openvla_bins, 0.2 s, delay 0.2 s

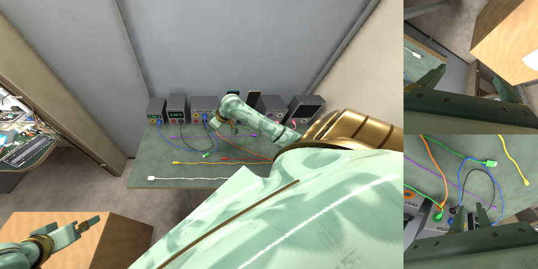R 49 -32 696, -32 37 87, -61 62 -49, 26. L -398 300 421, -19 29 94, -88 38 -29, 110. Base. Head -40 51. Camera 660, 0 -63 -78

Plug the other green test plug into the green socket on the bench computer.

125 136 123 129 109 104 60 128 128 128 128 128 128 255 128 128 128 128 128
